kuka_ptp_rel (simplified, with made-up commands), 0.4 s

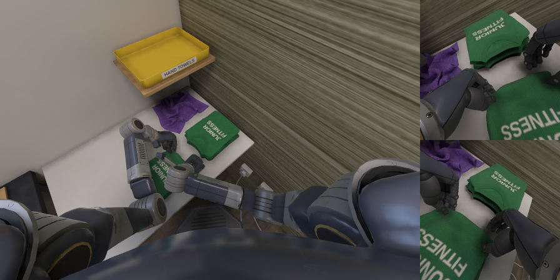R joints -29 13 -40 86 -25 -96 113, 349 65 833, 8 24 -97, 73 -67 -10, 34, tips 15 22 124, 21 71 125, 4 72 125, -12 72 121, -28 74 109. L joints -16 19 30 77 21 -91 -56, 451 147 823, -28 -4 -96, -64 75 16, 1, tips 15 -37 124, 21 -54 127, 1 -53 126, -13 -48 122, -28 -49 110. Torso joints 666. Base. Head -6 60. Camera 99 -6 1510, 50 -5 -87, -11 -99 0

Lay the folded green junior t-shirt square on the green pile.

R: PTP_REL {A1 -0.24, A2 -0.16, A3 0.10, A4 -2.63, A5 0.19, A6 2.30, A7 1.42}
R: GRIP(34.3)
L: PTP_REL {A1 0.03, A2 0.03, A3 0.00, A4 -0.06, A5 -0.01, A6 0.01, A7 -0.02}
L: GRIP(0.0)
